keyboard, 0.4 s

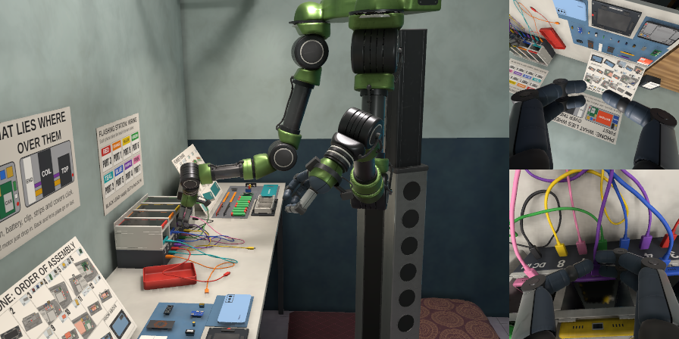R -289 657 1894, -22 97 2, -11 0 -99, 4, tips 0 -10 128, 12 10 130, -12 13 131. L 63 339 1093, -68 68 28, -13 26 -96, 20, tips 0 19 129, 12 -18 130, -12 -18 131. Base. Camera 735, -1 23 97, 100 3 0

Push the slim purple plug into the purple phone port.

R> a8 r1 l1 x4 L> d1 s1 x1
